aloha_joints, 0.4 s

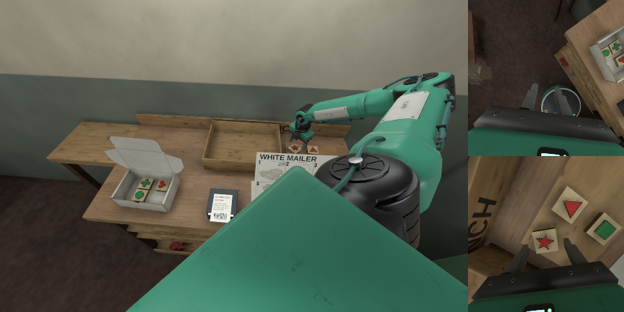R joints 55 89 -95 84 -94 51 -87, 374 -729 62, -1 -12 -99, -100 8 0, 72. L joints 93 71 -96 124 80 -80 54, 502 333 302, 21 0 -98, -2 -100 0, 34. Torso joints 810. Base. Head -41 50. Camera 111 -51 746, 48 -42 -77, -66 -75 0
[1.624, 1.231, -1.672, 2.169, 1.388, -1.393, 0.936, 0.31, 0.966, 1.554, -1.655, 1.461, -1.648, 0.885, -1.515, 0.66, 0.810, 0.000, 0.000, 0.000, -0.721, 0.879]

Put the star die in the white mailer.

[1.625, 1.231, -1.672, 2.171, 1.388, -1.393, 0.937, 0.31, 0.919, 1.500, -1.678, 1.406, -1.652, 0.815, -1.488, 0.50, 0.810, 0.000, 0.000, 0.000, -0.719, 0.879]
